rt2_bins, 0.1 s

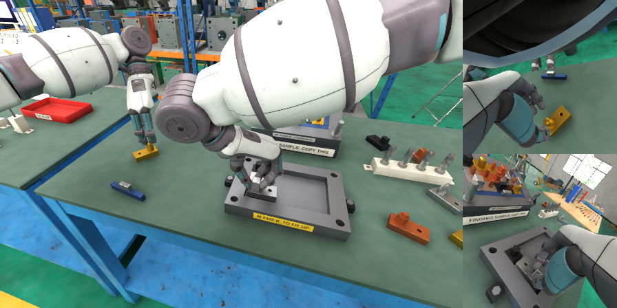R 623 73 68, 9 -5 -99, 43 -90 8, 9, tips 21 41 153, 34 68 153, 11 73 156. L 717 429 76, 0 -1 -100, 80 60 -1, 35, tips 21 -31 153, 34 -86 154, 9 -86 154. Base. Camera 261 25 424, 76 23 -61, 29 -96 0

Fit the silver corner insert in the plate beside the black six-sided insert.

0 129 129 127 128 128 128 255 128 128 128 128 128 128 128 128 128 128 128 128 128 128 128 180 128 128 128 128 128 128 128 128 128 128 128 128
